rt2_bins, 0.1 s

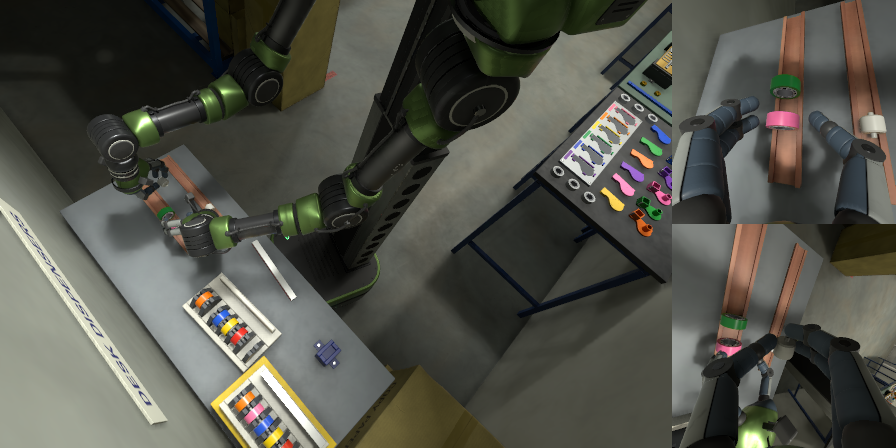R 572 -107 1019, -35 -36 -86, -58 -64 50, 13, tips 0 -16 145, 12 9 145, -12 18 147. L 554 -27 918, 48 -57 -66, -88 -33 -35, 55, tips 0 37 145, 12 -35 146, -12 -35 147. Base. Camera 483 514 1916, -32 -34 -89, -90 39 17

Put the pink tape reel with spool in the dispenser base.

0 126 133 125 127 128 130 255 128 128 128 128 128 128 128 128 128 128 128 128 128 128 128 144 128 128 128 128 128 128 128 128 128 128 128 128
